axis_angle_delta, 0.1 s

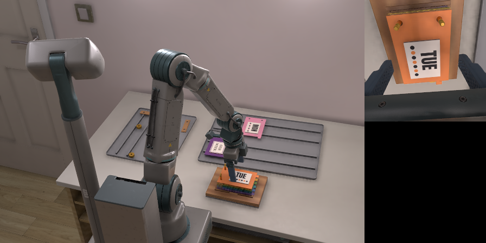R 377 -168 98, 2 -11 -99, 100 -4 3, 96. Base. Camera -898 -452 1285, 75 28 -59, 31 -95 -6

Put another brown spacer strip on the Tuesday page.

position: 2.3 3.1 2.6; rotation: 0.94 0.34 0.00 1.0
base: 0.0 0.0 0.0
